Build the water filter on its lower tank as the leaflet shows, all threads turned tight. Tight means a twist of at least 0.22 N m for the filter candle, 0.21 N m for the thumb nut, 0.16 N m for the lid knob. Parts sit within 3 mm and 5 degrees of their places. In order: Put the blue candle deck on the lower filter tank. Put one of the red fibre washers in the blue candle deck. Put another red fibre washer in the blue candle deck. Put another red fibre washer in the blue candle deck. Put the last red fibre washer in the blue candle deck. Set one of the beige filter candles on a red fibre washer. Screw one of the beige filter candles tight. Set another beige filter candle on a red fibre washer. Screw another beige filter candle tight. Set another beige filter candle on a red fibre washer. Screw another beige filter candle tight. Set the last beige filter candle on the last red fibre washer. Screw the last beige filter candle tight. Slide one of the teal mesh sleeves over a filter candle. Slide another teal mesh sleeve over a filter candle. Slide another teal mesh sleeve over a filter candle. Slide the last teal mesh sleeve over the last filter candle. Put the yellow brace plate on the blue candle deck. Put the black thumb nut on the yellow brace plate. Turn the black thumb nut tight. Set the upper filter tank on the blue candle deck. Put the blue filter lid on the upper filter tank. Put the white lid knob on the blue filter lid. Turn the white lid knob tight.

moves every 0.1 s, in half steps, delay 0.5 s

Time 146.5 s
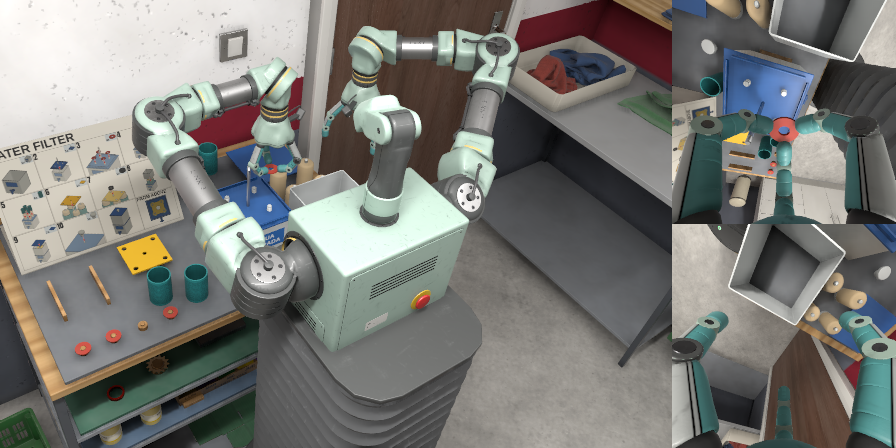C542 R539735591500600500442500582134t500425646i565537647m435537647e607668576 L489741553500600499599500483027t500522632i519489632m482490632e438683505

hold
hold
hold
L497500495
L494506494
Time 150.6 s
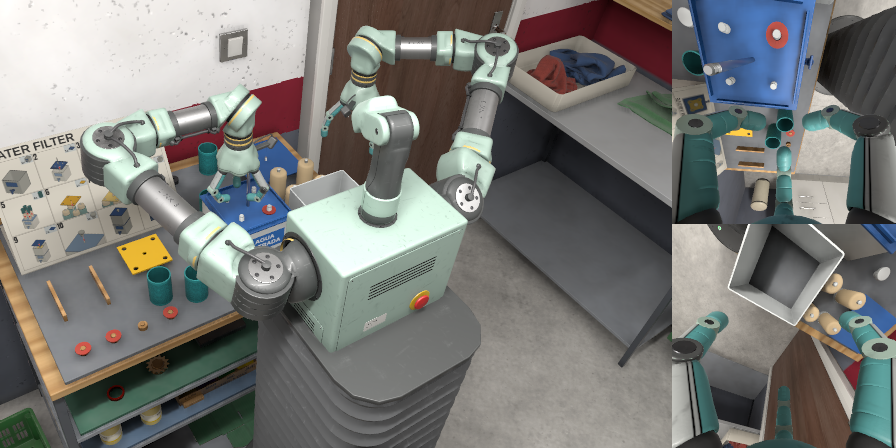C542 R538735590500600500442500582134t500425646i565537647m435537647e607668576 L470746532500600500594500465044t500530632i526485632m474485632e419686485

L433574424500518500500
L434576426500518500500
L438580430500518500500
L447590441498514501500
L460598454498512501500
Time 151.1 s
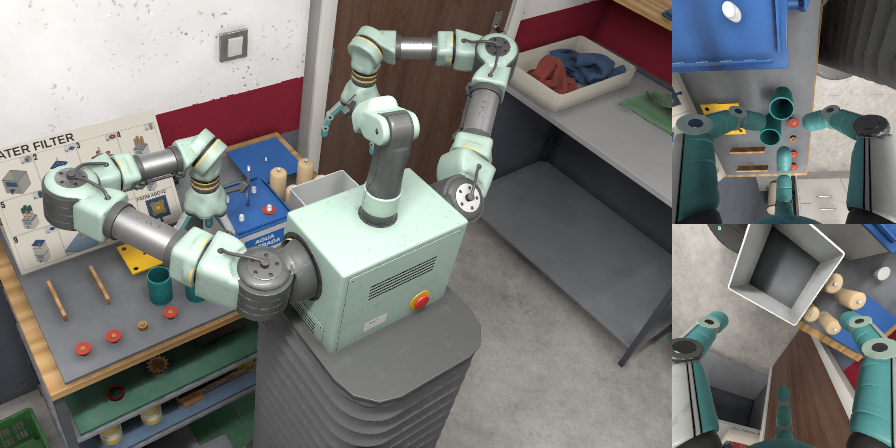C542 R539735590500600500442500582134t500425646i565537647m435537647e608668576 L457762517500600500589500454044t500530632i526485632m474485632e407696465

L475592471
L488576484501504502500
L496546493
hold
hold
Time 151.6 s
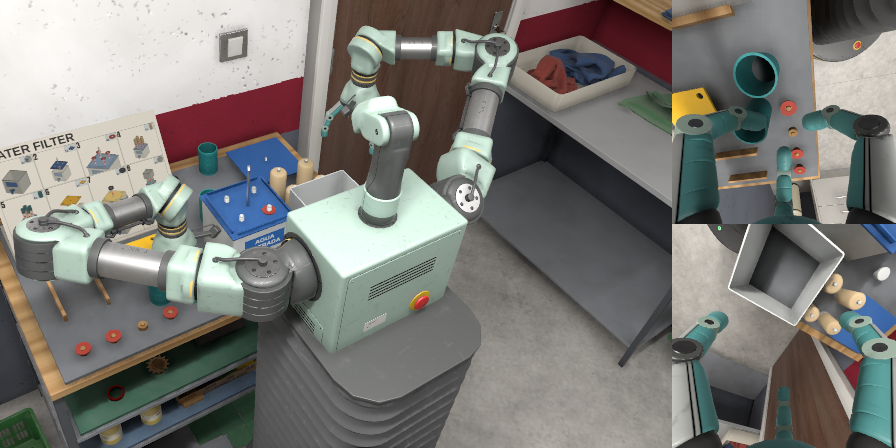C542 R538734590500600500442500582134t500425646i565537647m435537647e608668576 L441782500501600500580499441044t500530632i526485632m474485632e402705444

hold
hold
hold
hold
L503498501
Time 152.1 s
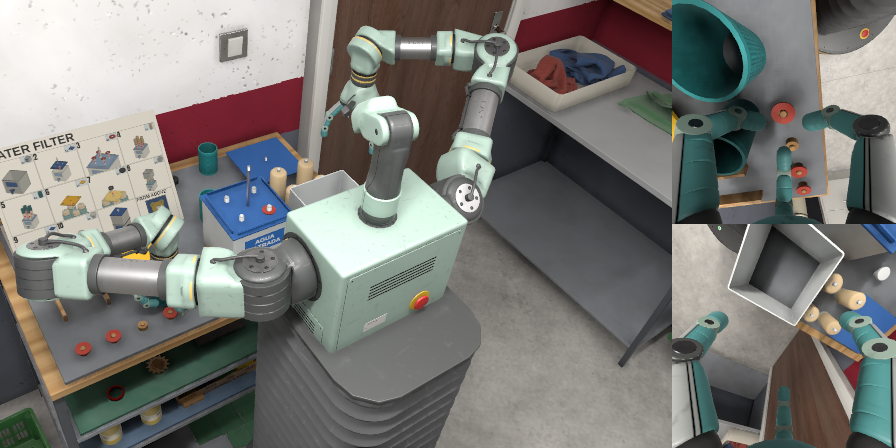C542 R538735590500600500442500582134t500425646i565537647m435537647e607668576 L437797496500600500578500438044t500530632i526485632m474485632e402713441

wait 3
L501514497
L501532497t500498500i498501500m501501500
L501538497t500500501i498501499m502501499
L501534497t500497499i493503498m507504498
L502526499t500498500i499500500m501500500
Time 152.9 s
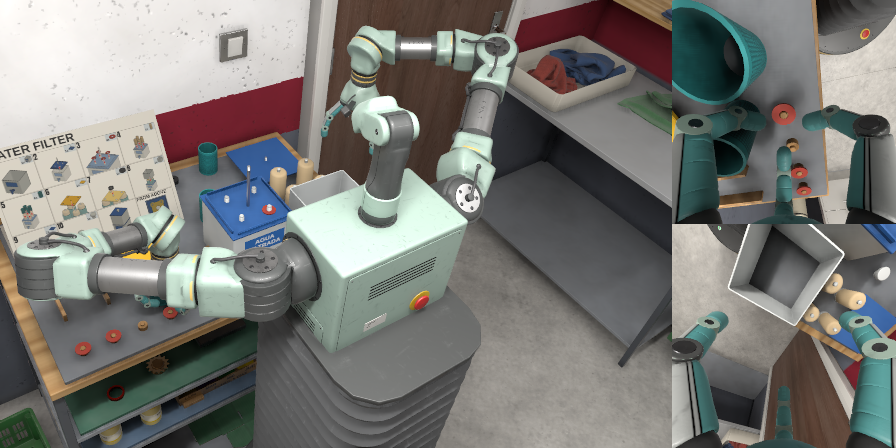C542 R538735590500600500442500582134t500425646i565537647m435537647e607668576 L437797496500600500578500438044t500530632i526485632m474485632e402713441

L502524499t500495500i498501501m502501501
L500514500t500489500i492505501m507504501
Lt500489501m509505501
Lt500500499i498501499m502501499
Lt500499498i497502497m504503497
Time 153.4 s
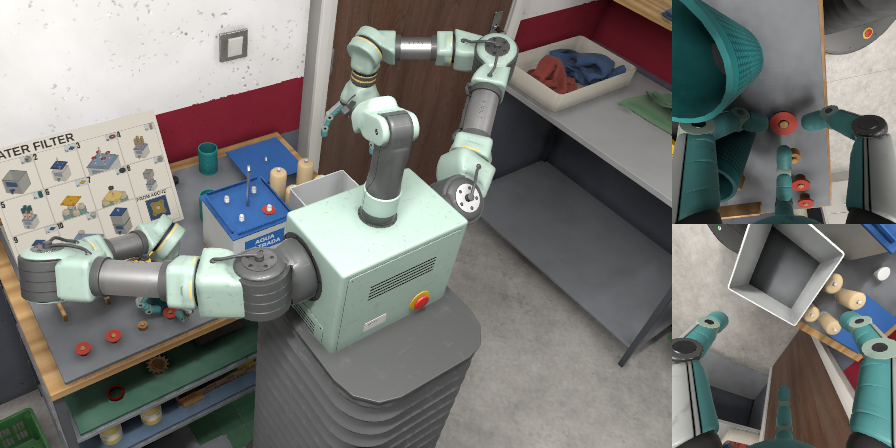C542 R538735590500600500442500582134t500425646i565537647m435537647e607668576 L437804496500600500578500438037t500528632i523487631m478487631e402717442

Lt500499497i496502496m504503496
L502494499t500496498i495503497m505503497
L502466499i494503497m506504497
L503430501t500495498i493504497m507504496
L508396509
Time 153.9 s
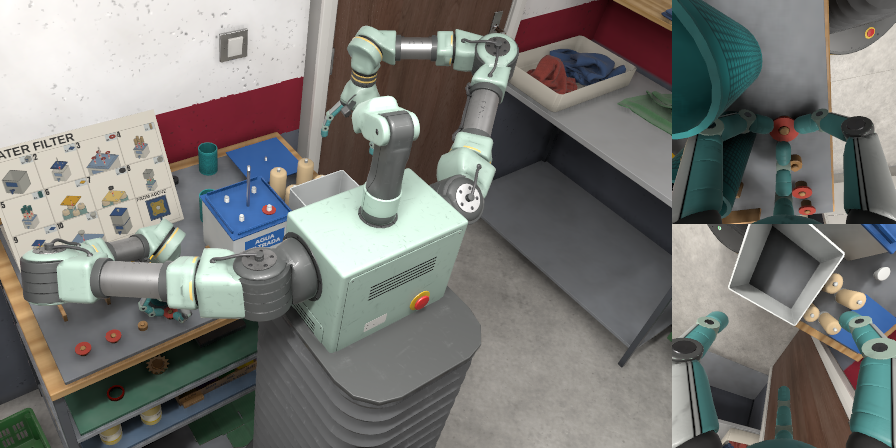C542 R538735590500600500442500582134t500425646i565537647m435537647e607668576 L437806496500600500578500438027t500521634i518489633m482489634e402718443

L514380519500502500500
L524376539i493504496
L534382556
L545396573
L550408582
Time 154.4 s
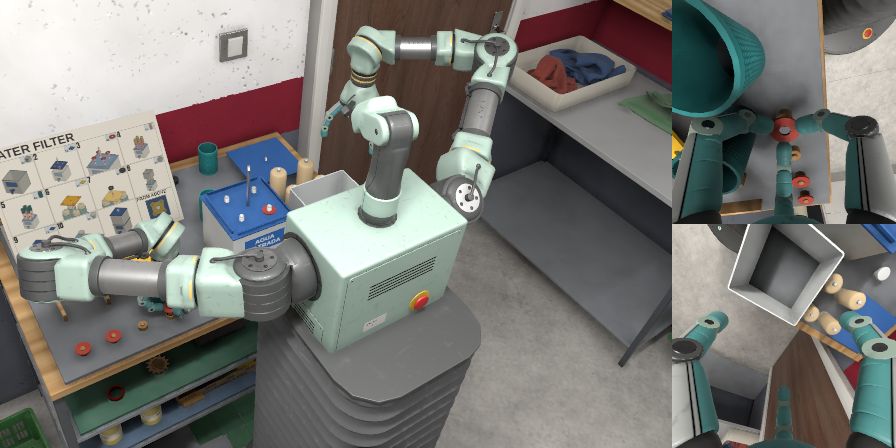C542 R538735590500600500442500582134t500425646i565537647m435537647e607668576 L437799497500600500578500438027t500522632i518489632m482489632e402716442

L554416589
L556418592
L556418592500502500500
L556418592
L556420592
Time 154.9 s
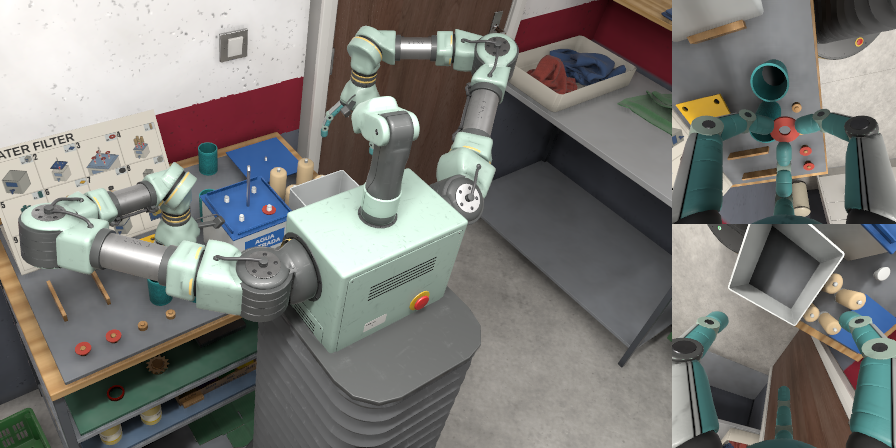C542 R538735590500600500442500582134t500425646i565537647m435537647e607668576 L444774508500600500578500437027t500522632i518490632m482489632e403702450

L555420593
L555420593502502499500
L555418590
L555420590
L556424592
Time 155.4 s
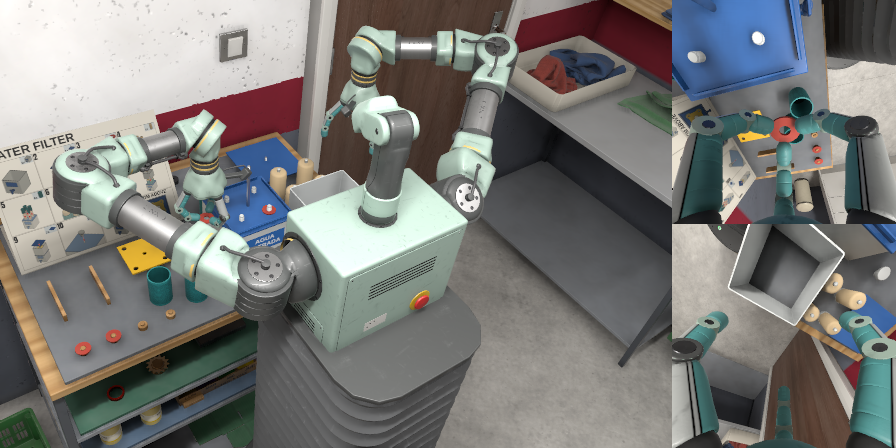C542 R538735590500600500442500582134t500425646i565537647m435537647e607668576 L455758527500600499577500437027t500522632i518490632m482489632e411691473

L557446597500502500500
L555478593
L541536571
L525586541e527568544
L508620514503500501500e498590527
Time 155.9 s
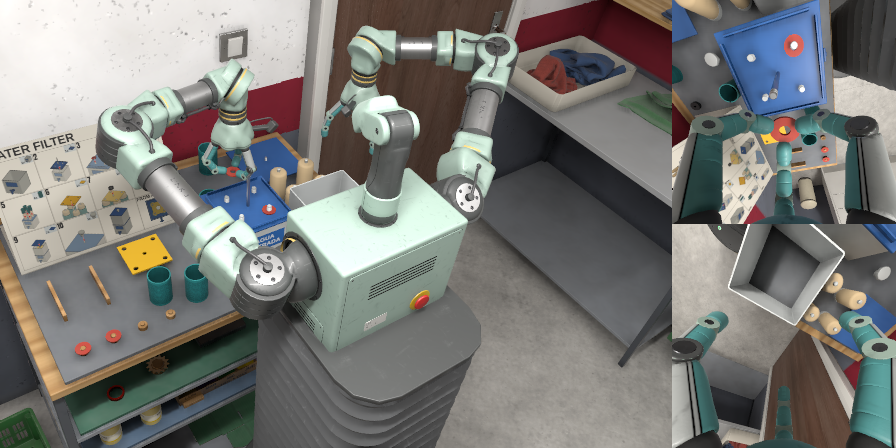C542 R539735590500600500442500582134t500425646i565537647m435537647e608668576 L469738551500600499577499436027t500522632i518490632m482489632e426679492

L500626500
L497612495
L500590496
L502552496
L502522496
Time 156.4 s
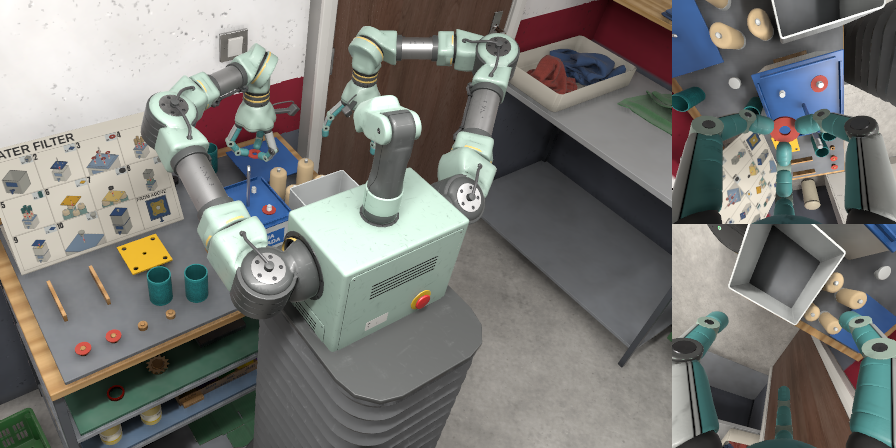C542 R539735591500600500442500582134t500425646i565537647m435537647e607668576 L479743568500600499576499435027t500522632i518490632m482489632e442680507

hold
hold
hold
hold
hold
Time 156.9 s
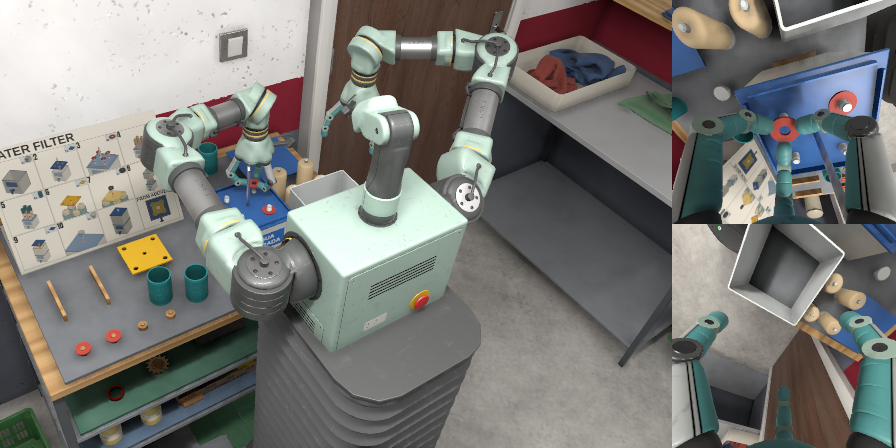C542 R538735590500600500442500582134t500425646i565537647m435537647e608668576 L478764568500600499576500435027t500522632i518490632m482489632e440695509

L500498496
hold
hold
L498496497
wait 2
L499502498
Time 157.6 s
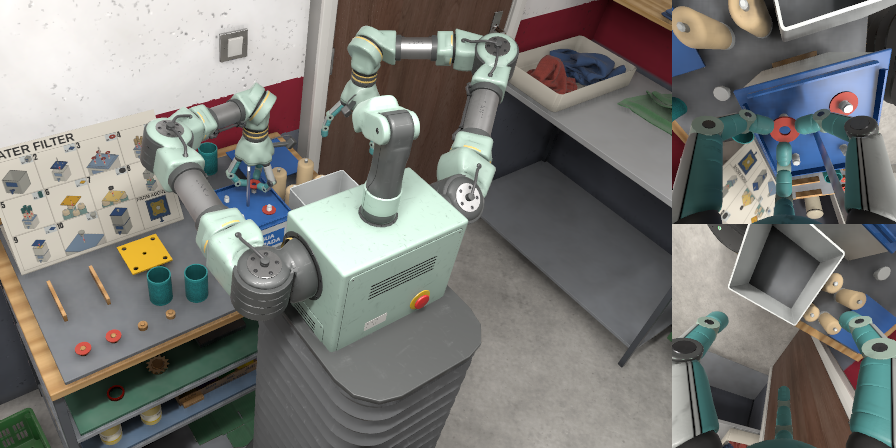C542 R539735590500600500442500582134t500425646i565537647m435537647e607668576 L478764568500600500576500435027t500522632i518490632m482489632e440696509

L499508498
L499512498
L501512497i493505495m507503497
L501510497
L501510497
L500506496
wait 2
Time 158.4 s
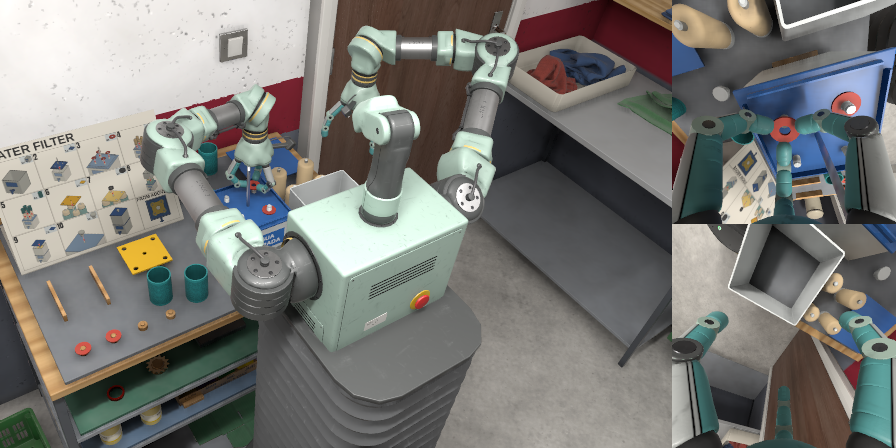C542 R539735590500600500442500582134t500425646i565537647m435537647e607668576 L478765568500600500576500435027t500522632i518490632m482489632e440697509

hold
L501502497
L501506497
L501512497
L498510497t500496498i495504497m505502498
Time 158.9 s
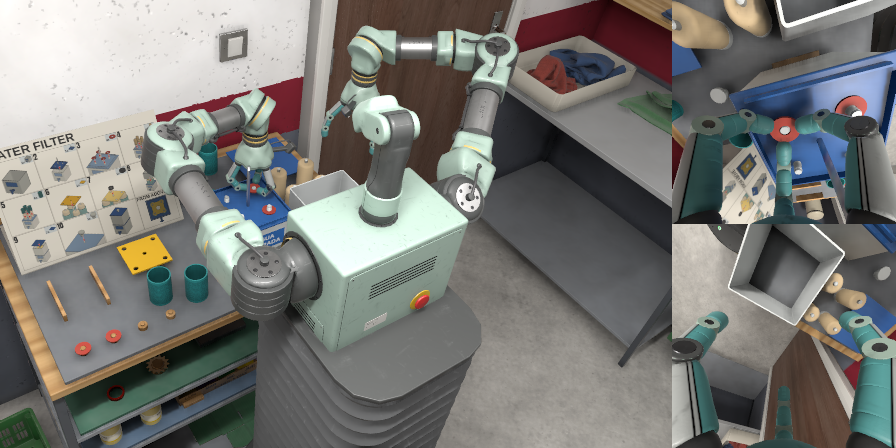C542 R539735590500600500442500582134t500425646i565537647m435537647e607668576 L478768568500600500576500435027t500522632i518490632m482489633e440698509

L498506497t500499499i498501499m502501499
Lt500501500i501500500m499500500
Lt500502500i502499500m498499500
Lt500504500i503498500m496498500
Lt500508500i507496500m493496500
L501494497t500506500i506496500
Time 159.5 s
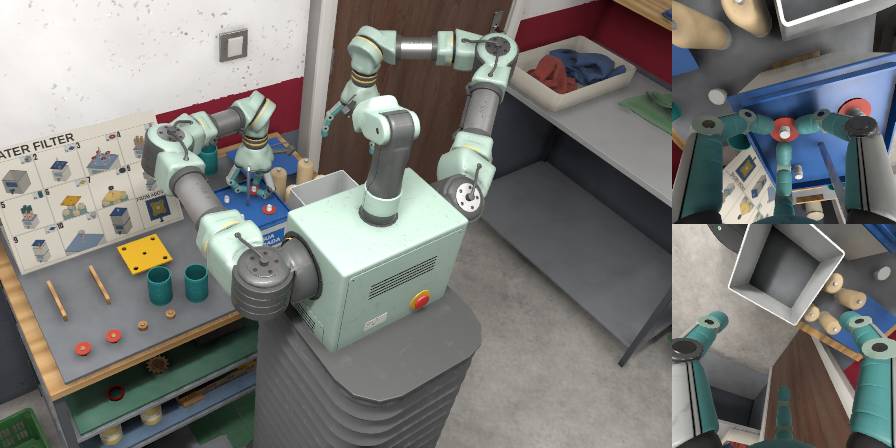C542 R539735590500600500442500582134t500425646i565537647m435537647e607668576 L478770568500600500576500435027t500522632i518490632m482489633e440699509

L501466497
L501432497
L500398496
L500380496
L499370494
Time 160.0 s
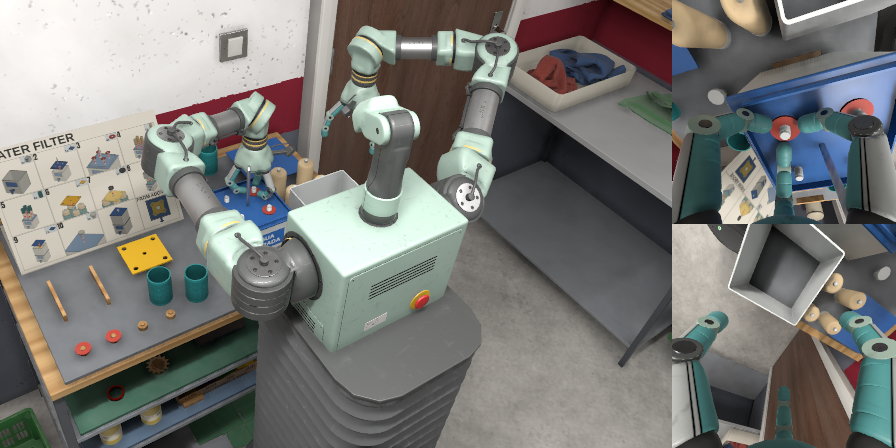C542 R539735590500600500442500582134t500425646i565537647m435537647e607668576 L478770568500600500576500435034t500526633i521488633m479488633e440700509

L495372489e512426488
L479390469500494500500e488440472
L459418445500488500500
L441468423500482500500
L434516411500480500500
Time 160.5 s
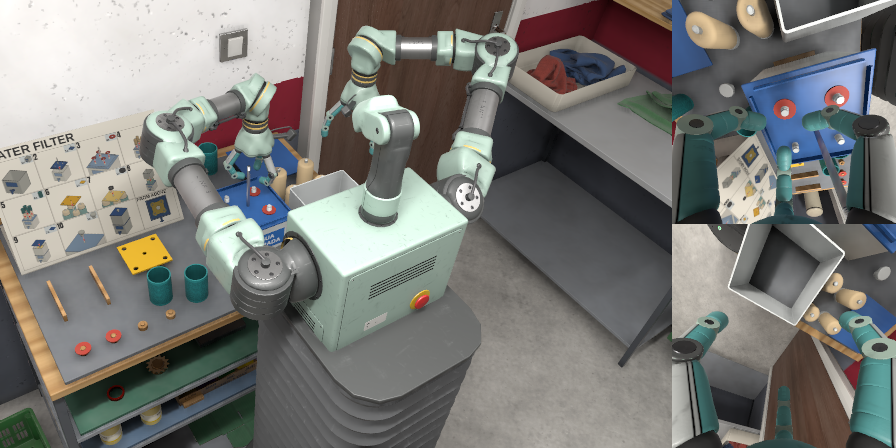C542 R539735590500600500442500582134t500425646i565537647m435537647e607668576 L478755568500600500576500435043t500530632i526485633m475485633e441689508

L431552406499480498500
L432564408499480498500
L435566409500480500500
L435566409498480501500
L435566409498480501500
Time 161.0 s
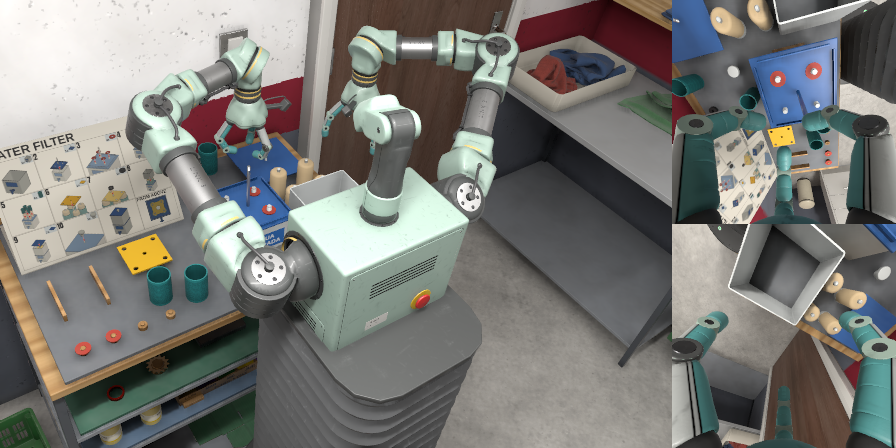C542 R539735590500600500442500582134t500425646i565537647m435537647e607668576 L474734562500600500579500439043t500530632i526485633m475485633e435676500

L433568410498480501500
L433568410500480500500
L433566410500478500500
L433566410500478500500
L435566409500480500500
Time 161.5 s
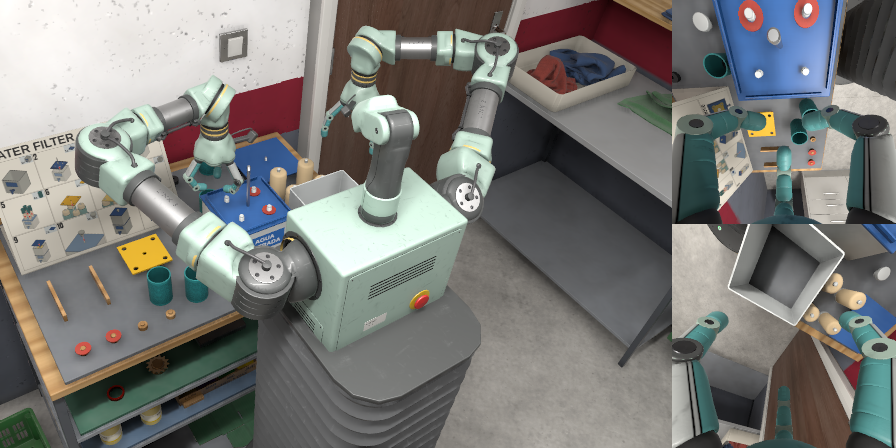C542 R538735590500600500442500582134t500425646i565537647m435537647e608668576 L458746542500600500588500452043t500530632i526485633m475485633e417685482

L435566409500480500500
L436566410500480500500
L434566411500480500500
L434566411500480500500
L435566409498480501500
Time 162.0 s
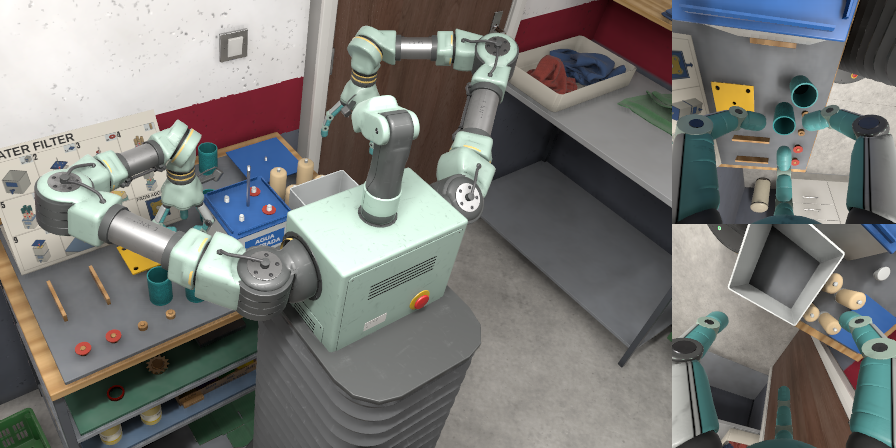C542 R538735590500600500442500582134t500425646i565537647m435537647e608668576 L442763520500600500595500469043t500530632i526485633m475485633e405695461

L436566410498480501500
L437564412500480500500
L438562414500480500500
L445554426501482502500
L456544440501486502500
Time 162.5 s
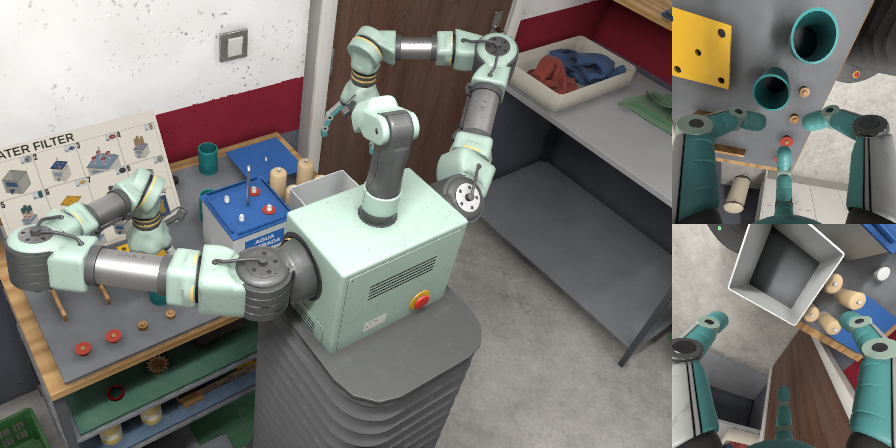C542 R538735590500600500442500582134t500425646i565537647m435537647e608668576 L427779500500600500599500484043t500530632i526485633m475485633e401704436

L475524463
hold
L501500497
L503498501498500501500
hold
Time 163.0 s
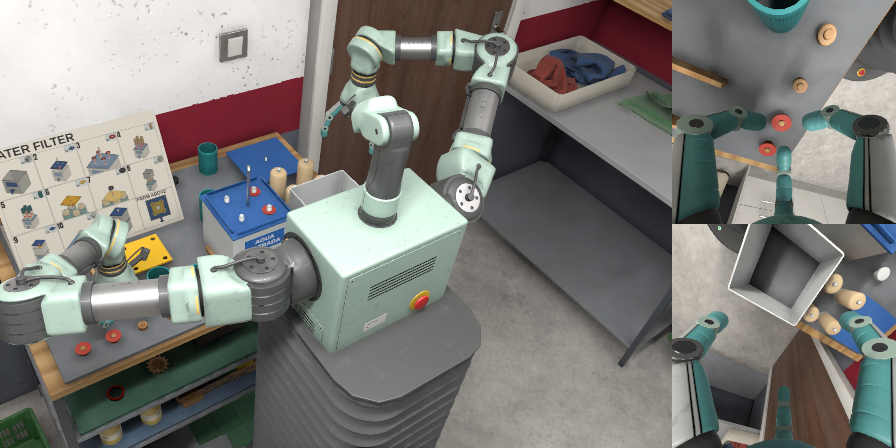C542 R538734590500600500442500582134t500425646i565537647m435537647e607668576 L413794481501600500600499499043t500530632i526485633m475485633e403710415

hold
L503514501
L504532502t500498500i498501500m501501500
L503538501t500501500i497501499m503502499
L503532501t500498500i499501500m501501500
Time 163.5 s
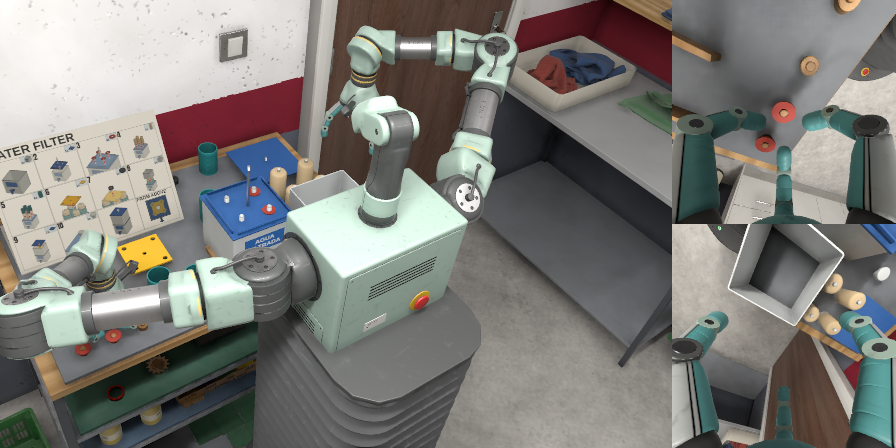C542 R538735590500600500442500582134t500425646i565537647m435537647e607668576 L409797476500600500600500503043t500530632i526485633m475485633e404711411

L502526499
L502524499t500495500i497502500m503502500
L502516499t500488500i490506500m511506500
Li490506500
Lt500501499i499500499m501500499
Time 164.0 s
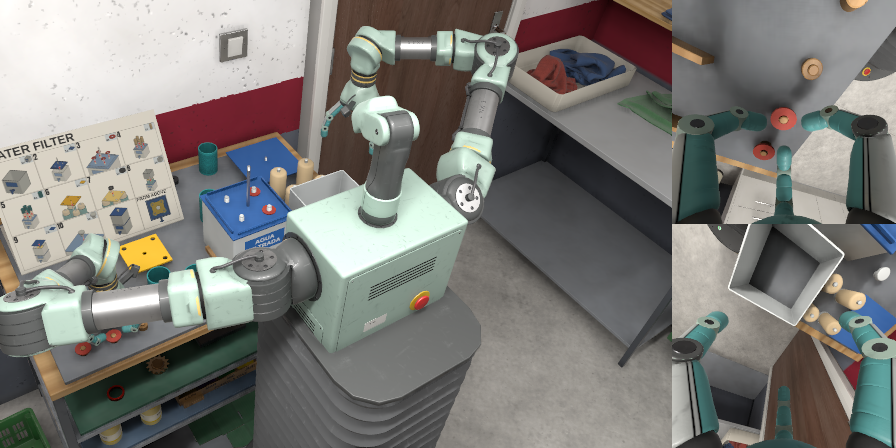C542 R538735590500600500442500582134t500425646i565537647m435537647e607668576 L409802477500600499600500503041t500529633i525486632m475486633e404713414

Lt500500498i497501497m503502497
Lt500499497i496501496m504502496
L502494499t500497499i496502498
L504468502i496503498m505502498
L508438509500496500500t500496498i495503497m505503497
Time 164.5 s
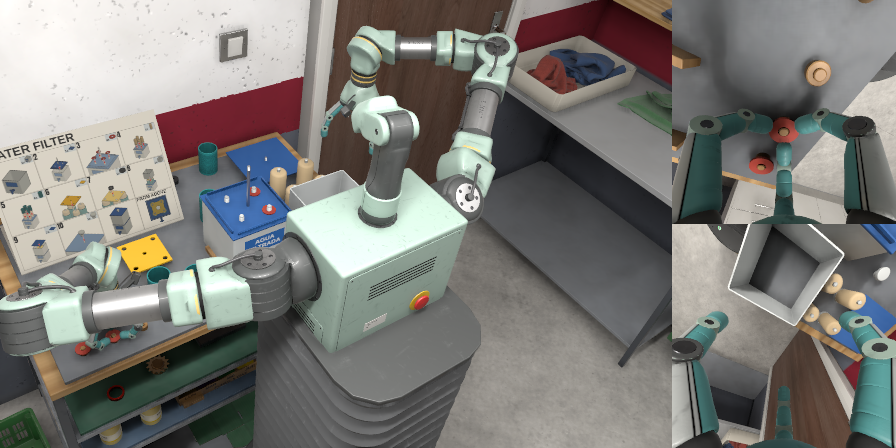C542 R538734590500600500442500582134t500425646i565537647m435537647e607668576 L409807477500600500600500503027t500521633i519489633m481489634e404715415

L524422535500490500500i494504497m506503497
L543422558500482500500t500495497m507504496
L557432582500476500500
L563442592500472500500i493504496
L566448596500470500500
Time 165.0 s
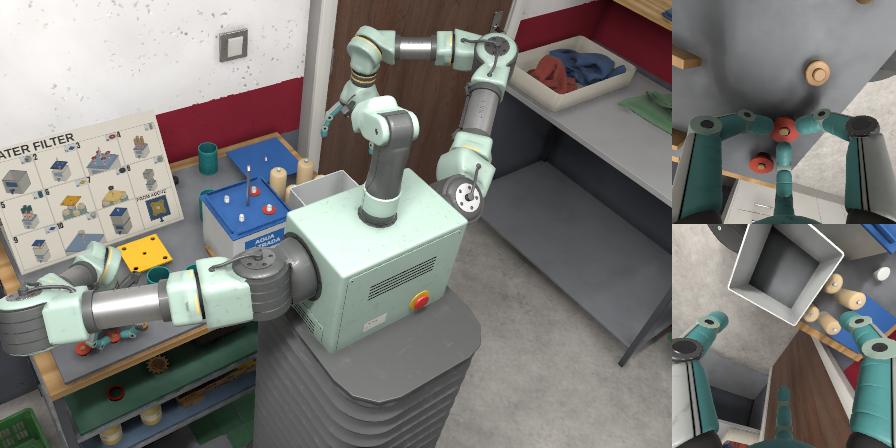C542 R538735590500600500442500582134t500425646i565537647m435537647e607668576 L409806477500600499600500503027t500522632i519489632m482490632e404714415

L567448595500470500500
L567448595500472500500
L567448595500472500500
L567450595502472499500
L566450593502470499500
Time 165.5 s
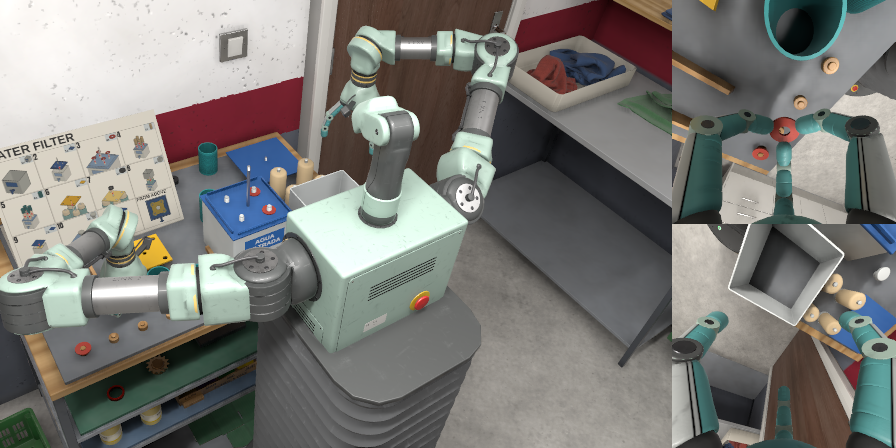C542 R538735590500600500442500582134t500425646i565537647m435537647e607668576 L418790491500600500599500517027t500522632i519489632m482490632e402711425

L566450593502470499500
L564448594500470500500
L564448594500472500500
L566450596500472500500
L566450593501472502500
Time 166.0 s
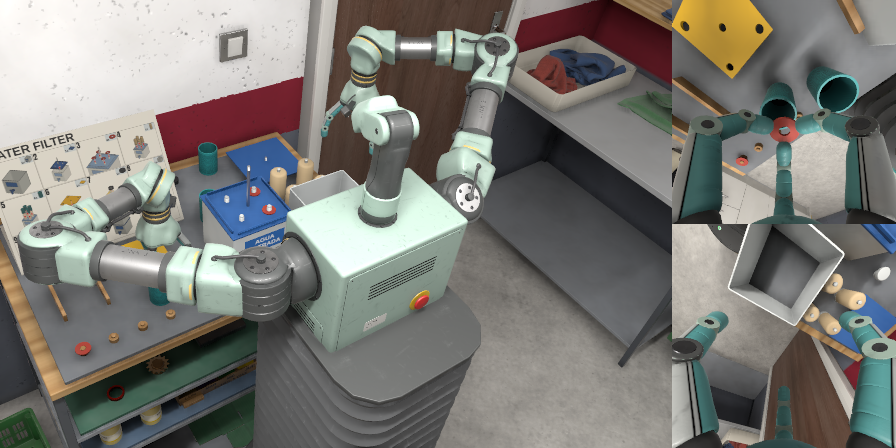C542 R538735590500600500442500582134t500425646i565537647m435537647e607668576 L433779512500600499592500538027t500522632i519489632m482490632e403709450

L566450593501470502500
L565454591503470501500
L560464587502472499500
L547496565502480499500
L529522541500488500500
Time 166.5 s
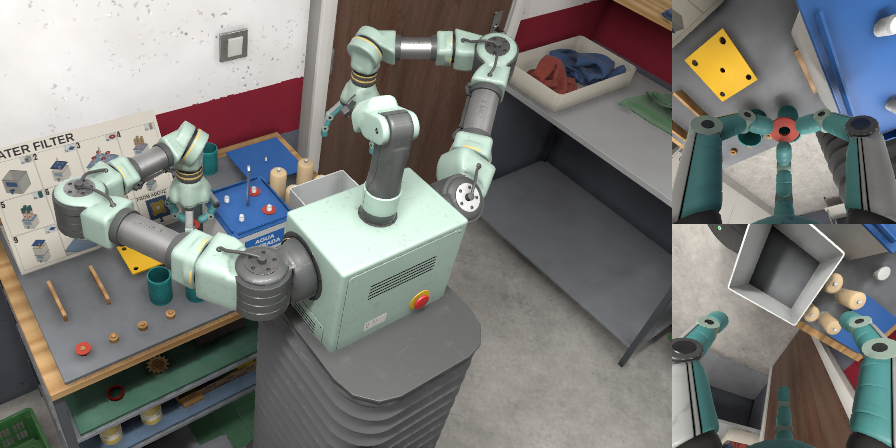C542 R538735590500600500442500582134t500425646i565537647m435537647e607668576 L447768534500600499581500558027t500522632i519489632m482490632e410705475

L512530516
hold
hold
hold
hold
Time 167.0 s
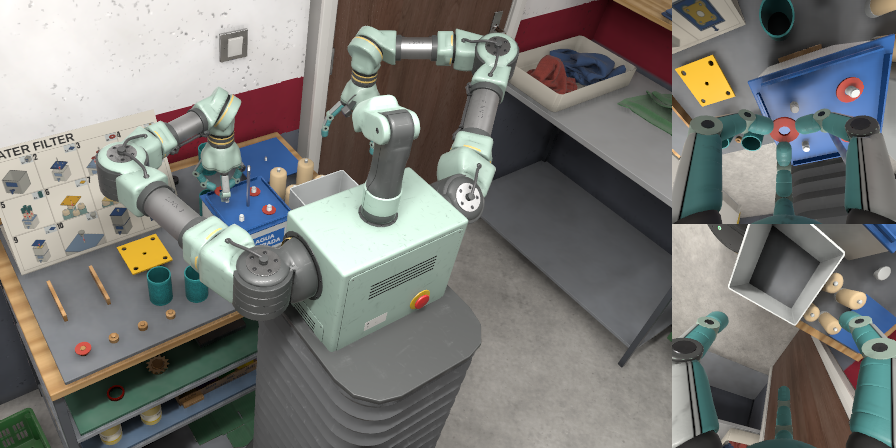C542 R539735590500600500442500582134t500425646i565537647m435537647e608668576 L461760555500600500567500575027t500522632i519489632m482490632e424701495

L502502496
L501508495
L501512495m506504497
L499512494500498500500
L500510496
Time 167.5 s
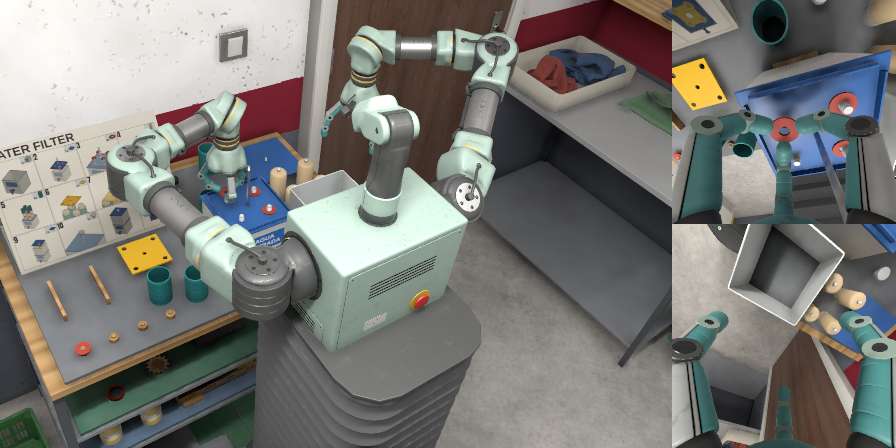C542 R538735590500600500442500582134t500425646i565537647m435537647e608668576 L463764557500600499565500576027t500522632i519489632m482490632e426703497

L498510497
hold
hold
L501498497
hold
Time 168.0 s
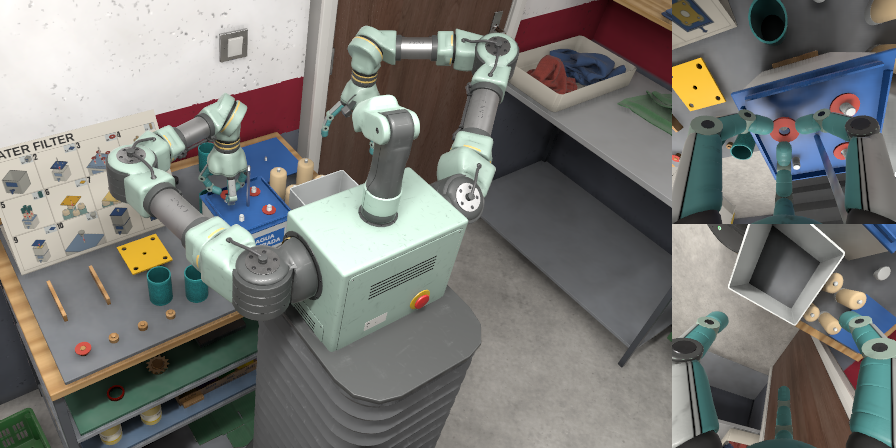C542 R539735590500600500442500582134t500425646i565537647m435537647e608668576 L463766557500600499565500576027t500522632i518489632m482490632e426705497

hold
L501502497
L501508497
L500512496
L498512497t500496498i495503497m505503497
L498508497t500499499i498501499m502501499
Lt500501500i501500500m499500500
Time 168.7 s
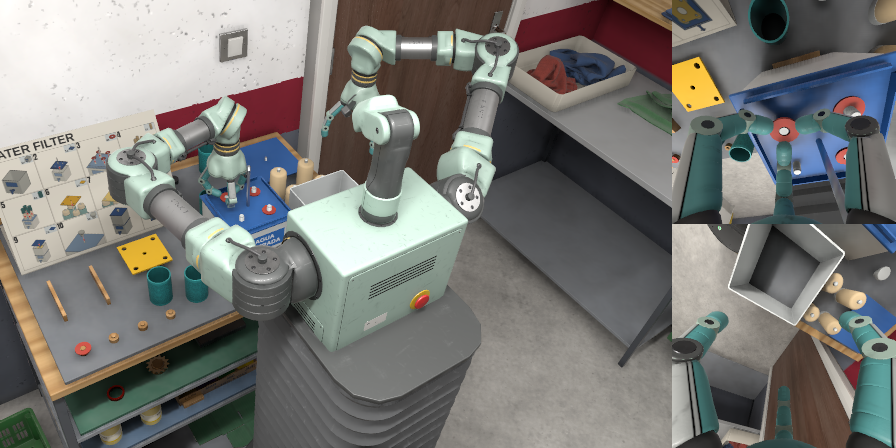C542 R539735590500600500442500582134t500425646i565537647m435537647e608668576 L463768557500600499564501576027t500522632i518489632m482490632e426706497

Lt500502500i502499500m498499500
Lt500504500i503498500m497498500
L501498497500502500500t500507500i507496500m493495500
L501492497
L500468496m495497500
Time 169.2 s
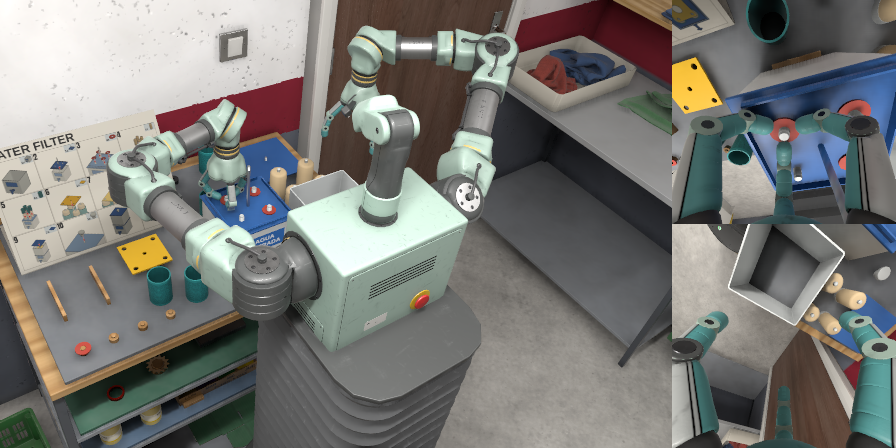C542 R539735590500600500442500582134t500425646i565537647m435537647e608668576 L463770557500600499565500576027t500522632i518489632m482490632e426707497

L494442490502498499500
L475444463502488499500
L453468435500480500500
L436502410500474500500
L427522404500470500500
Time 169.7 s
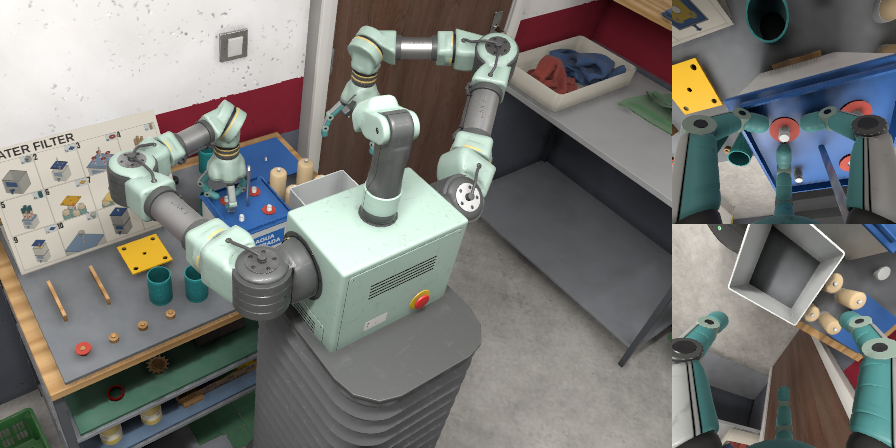C542 R539735590500600500442500582134t500425646i565537647m435537647e608668576 L463770557500600499565501576040t500529632i524486632m476486632e426707497

L428536401500470500500
L429538403500470500500
L432540403500470500500e454540397
L430538404500468500500
L429538403498470501500
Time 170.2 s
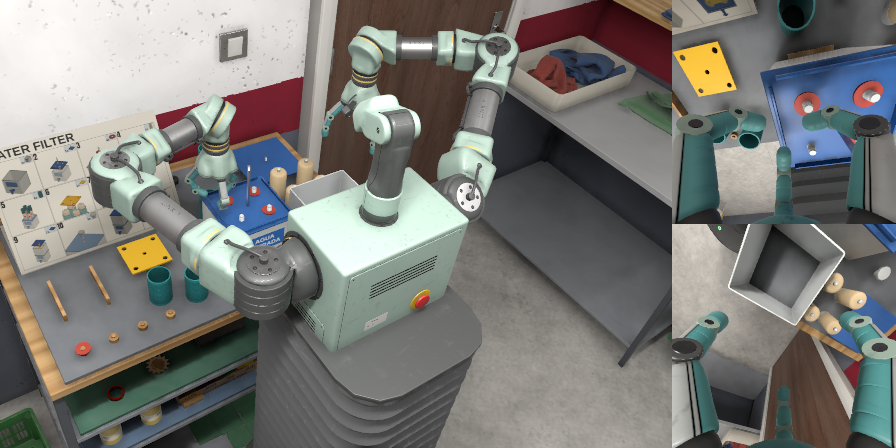C542 R539735590500600500442500582134t500425646i565537647m435537647e608668576 L456763548500600500557500582044t500530632i526485632m474485632e419703488

L429538403498470501500
L431538402500470500500
L430538404500470500500
L429538403500470500500
L430538404498470501500
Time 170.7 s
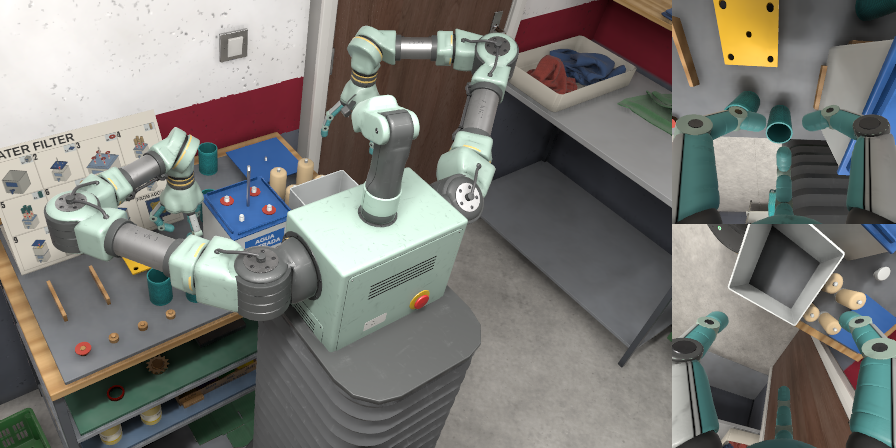C542 R539735590500600500442500582134t500425646i565537647m435537647e608668576 L440772527500600500536499593044t500530632i526485632m474485632e406710464

L430538404500470500500
L430538404500470500500
L431538402500470500500
L432538403498470501500
L431538406498470501500
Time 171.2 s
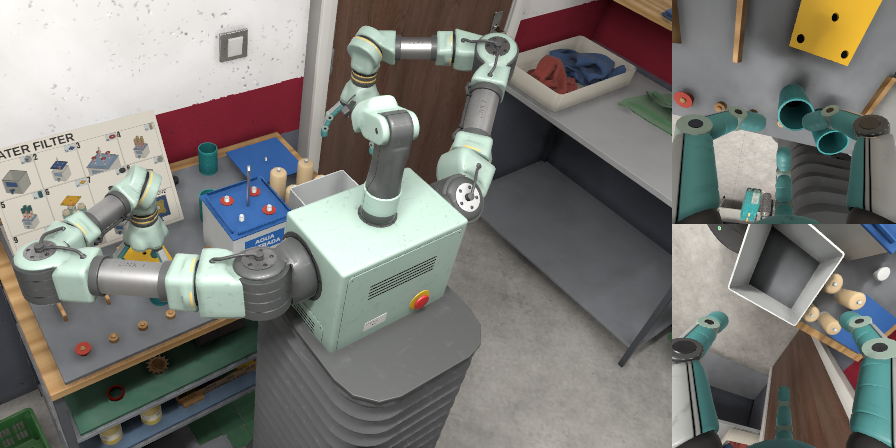C542 R538735590500600500442500582134t500425646i565537647m435537647e608668576 L425780507500600500516500599044t500530632i526485632m474485632e402715438

L434536411500470500500
L443530422500474500500
L455522438501480502500
L474512462
hold
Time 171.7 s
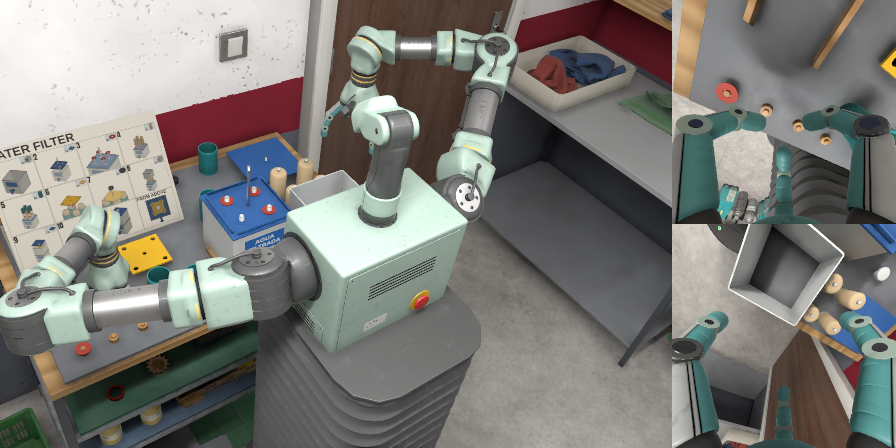C542 R538735590500600500442500582134t500425646i565537647m435537647e607668576 L409789486500600500492500600044t500530632i526485632m474485632e404715415

hold
hold
hold
hold
L504498500
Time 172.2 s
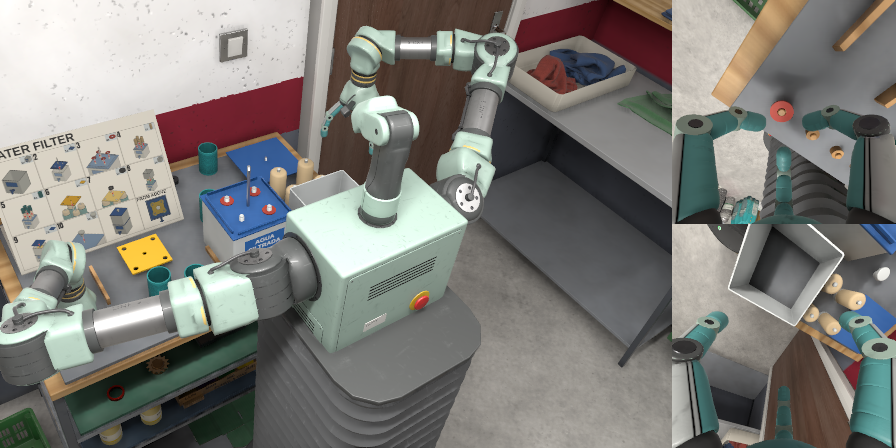C542 R538734590500600500442500582134t500425646i565537647m435537647e607668576 L396797467500600500472500596044t500530632i526485632m474485632e408714402

L505498501
hold
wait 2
L502514499
L500532500t500498500i499501500m502501500
L500540500t500500501i498501500m502501499
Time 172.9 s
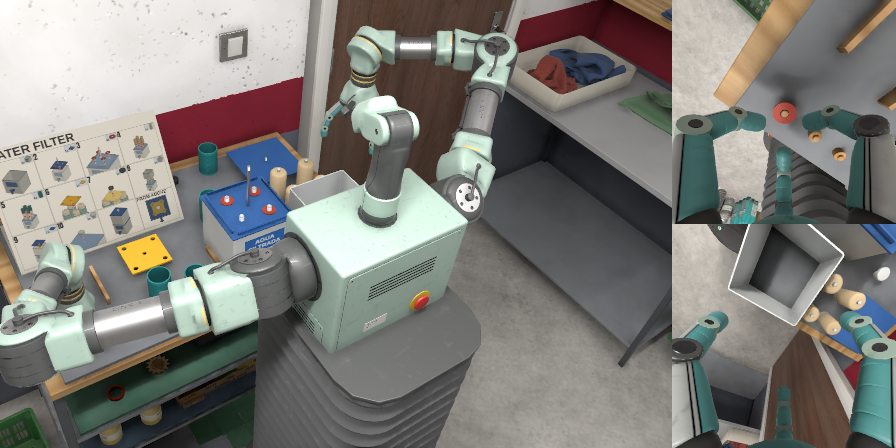C542 R538734590500600500442500582134t500425646i565537647m435537647e607668576 L396797467500600500472500596044t500530632i526485632m474485632e408714402

L501534502500500500500t500498500i495503499m505503498
L502528499t500498500i499500500m501501500
L503522498t500495499i497502499m503502499
L502514499t500493500i495503501m504503501
Lt500489500i491505501m509505501
Lt500499501i499501501m502501501
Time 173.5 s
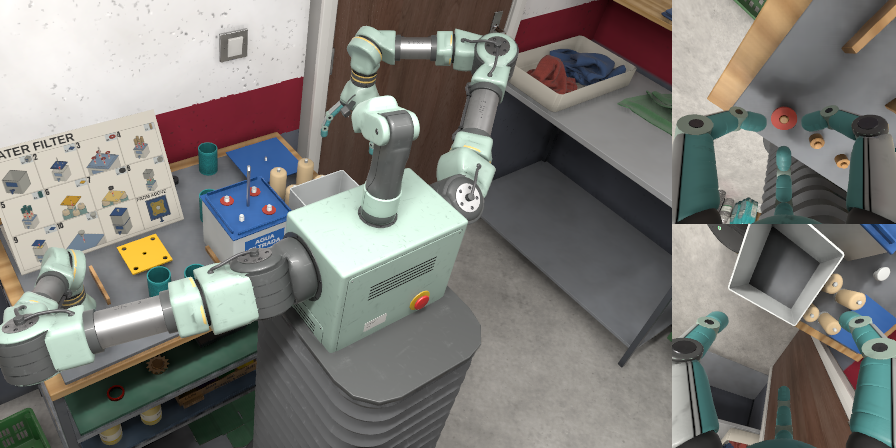C542 R538734590500600500442500582134t500425646i565537647m435537647e607668576 L396802467500600500472500596042t500529632i525486632m475486632e407716403

Lt500500499i498501498m502501498
Lt500499498i497502497m504502497
L502494499t500497498i496503497m504503497
L505468501i496503498
L512440509500498500500t500496499i495503498m505503498
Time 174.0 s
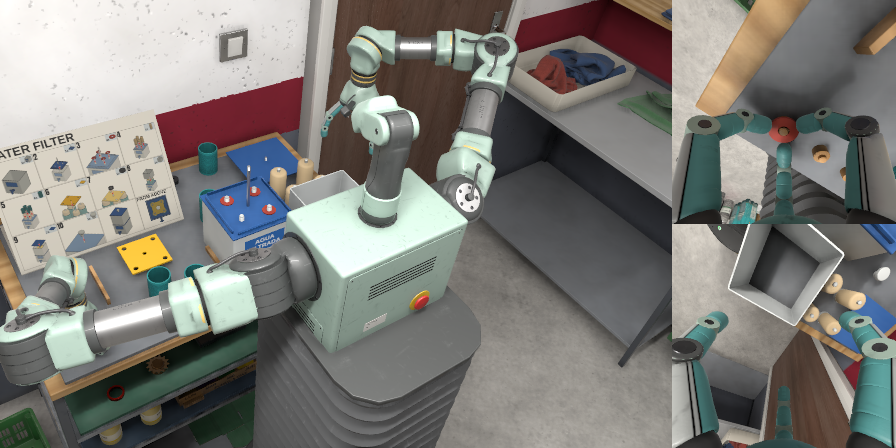C542 R538735590500600500442500582134t500425646i565537647m435537647e607668576 L395807467500600500471500596028t500522632i519489632m481489632e407718405

L534424529500494500500t500495498i494503497m506503497
L555424548500488500500
L574436567500484500500
L582446577500482500500e481504568
L587452581500482500500
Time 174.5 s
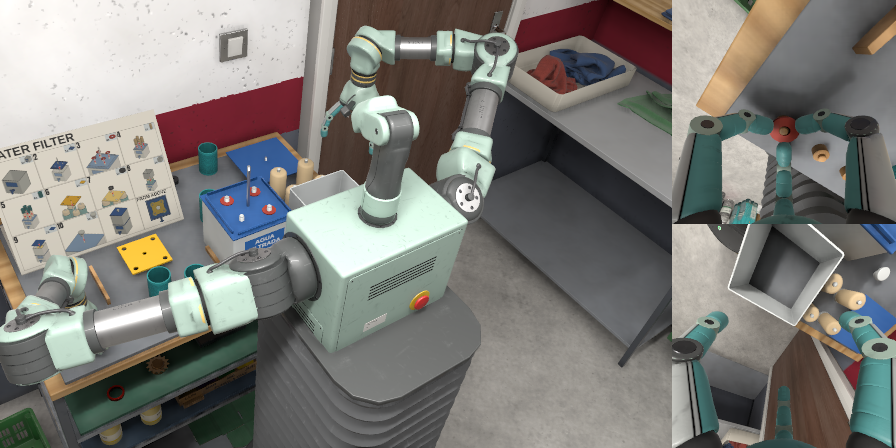C542 R538735590500600500442500582134t500425646i565537647m435537647e607668576 L395806467500600500471500596027t500522632i519489632m482489632e407717404

L588454580500482500500i494504496
L587454578499482498500
L587454578500482500500t500495497i493504496
L587452578500482500500
L588454580500482500500
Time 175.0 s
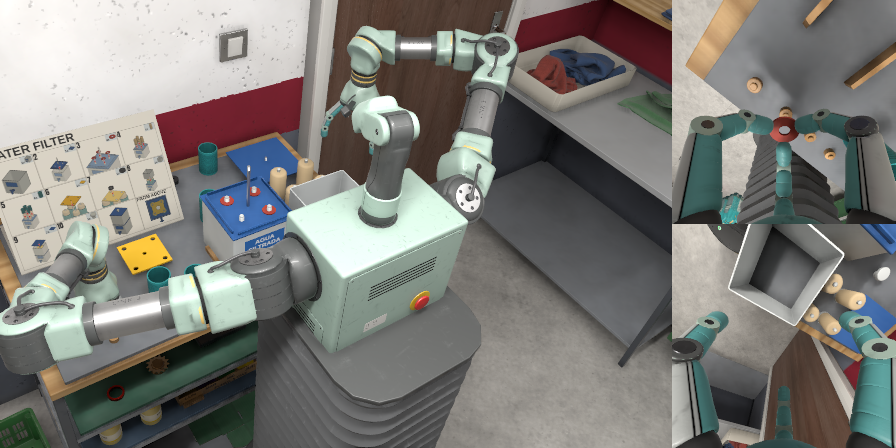C542 R538734590500600500442500582134t500425646i565537647m435537647e607668576 L407791479500600500463500593027t500522633i518489632m482489632e405716410

L587454581500482500500
L586454579500482500500
L586454579500482500500
L587454578499482498500
L587454578502482499500
